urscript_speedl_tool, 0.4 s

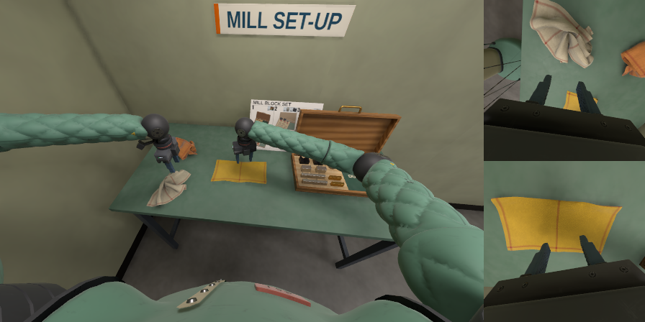R 14 629 584, 0 100 0, 97 0 23, 58. L -301 546 474, 1 100 0, 6 -1 100, 49. Base. Head 3 47. Camera 1587, 0 74 67, 100 0 0

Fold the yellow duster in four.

speedl(in_tool([-0.008, -0.037, 0.010, -0.01, -0.01, 0.51]), a=5) # right
rq_move(113) # right
speedl(in_tool([0.000, 0.000, 0.000, 0.00, 0.00, 0.00]), a=5) # left
rq_move(141) # left
set_base([0.000, 0.000, 0.000])
set_head([0.00, 0.00])
